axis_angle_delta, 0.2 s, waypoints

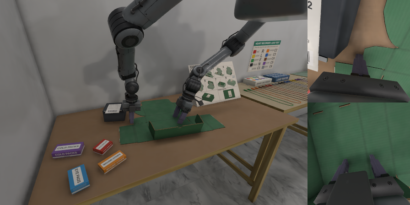R 321 91 19, 16 33 -93, 90 -43 0, 66. L 478 310 14, 3 7 -100, -41 -91 -8, 0. Base. Camera -184 661 461, 72 -56 -41, -62 -78 -1

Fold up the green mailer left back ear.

right position: -0.3 -0.6 -1.0; rotation: -0.88 0.44 0.16 0.9; gripper: 6.6
left position: -0.3 -0.6 -0.4; rotation: -0.87 -0.47 0.15 0.1; gripper: 0.0
base: 0.0 0.0 0.0
